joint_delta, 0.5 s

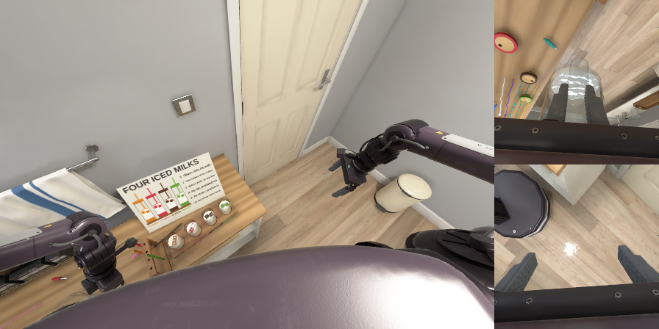R joints 45 89 -65 103 -62 8 33, 386 -417 302, 9 25 -96, 94 -34 0, 110. L joints 83 75 -133 114 -74 -19 88, 176 425 215, -40 27 -87, -66 -74 8, 22. Torso joints 943. Base. Camera 126 -13 884, 57 -10 -82, -18 -98 0

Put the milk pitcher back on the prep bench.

R501497500497498500499500 L321515600322580509442478 B500500500
